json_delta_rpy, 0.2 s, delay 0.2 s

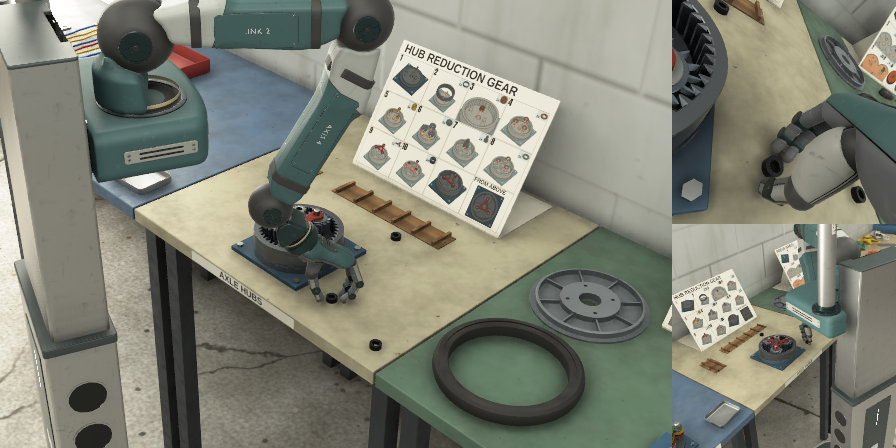R 364 -72 15, 0 0 -100, 96 -28 0, 28, tips 15 25 124, 24 69 125, 6 68 125. Base. Camera -263 -1368 1084, 37 76 -54, 91 -42 3

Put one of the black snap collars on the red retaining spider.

{"arm": {"grip": 0.16, "thumb": {"thumb_x": 0.1, "thumb_y": 2.1, "thumb_z": 0.0}, "index": {"index_x": 0.0, "index_y": -4.3, "index_z": 0.1}, "middle": {"middle_x": 0.0, "middle_y": -2.7, "middle_z": 0.1}}}
